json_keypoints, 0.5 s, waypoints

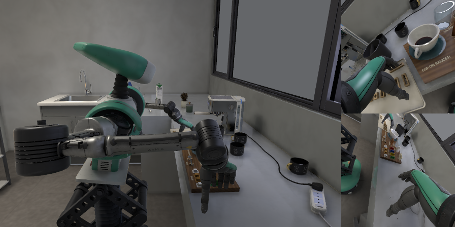R 330 -423 1041, 0 0 -100, 51 86 0, 96, tips 15 -12 123, 21 106 124, 4 106 125, -13 107 122, -28 104 102. L 391 318 908, 0 -6 -100, -100 0 0, 89, tips 15 6 125, 21 -98 126, 4 -98 125, -12 -99 122, -28 -99 105. Base. Camera 174 -920 1395, 9 96 -25, 100 -9 1
{"right": {"points": [329.8, -422.6, 1161.4, 300.2, -472.7, 1041.5, 358.9, -372.7, 1041.3], "thumb": [15.0, -12.1, 123.1], "index": [21.1, 105.7, 124.2], "middle": [4.0, 106.3, 125.3], "ring": [-12.5, 106.7, 121.6], "little": [-28.1, 104.4, 102.2]}, "left": {"points": [391.0, 325.0, 1027.6, 336.4, 318.1, 907.8, 445.4, 318.6, 907.7], "thumb": [14.9, 5.9, 124.7], "index": [20.7, -97.9, 125.8], "middle": [3.7, -98.3, 125.4], "ring": [-12.3, -99.1, 121.5], "little": [-27.8, -98.6, 105.0]}, "base": [0.0, 0.0, 0.000]}

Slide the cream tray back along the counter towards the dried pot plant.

{"right": {"points": [330.0, -422.8, 1161.3, 300.4, -472.9, 1041.4, 359.1, -372.9, 1041.1], "thumb": [14.9, -12.0, 123.1], "index": [21.1, 105.6, 124.2], "ring": [-12.6, 106.7, 121.6]}, "left": {"points": [391.0, 325.0, 1004.0, 351.4, 318.2, 884.1, 431.5, 318.9, 884.3], "thumb": [14.8, -9.2, 124.8], "index": [20.7, -85.3, 125.7], "middle": [3.8, -82.5, 125.4], "ring": [-12.3, -83.2, 121.5], "little": [-27.9, -90.9, 108.8]}, "base": [0.1, 0.0, 0.000]}
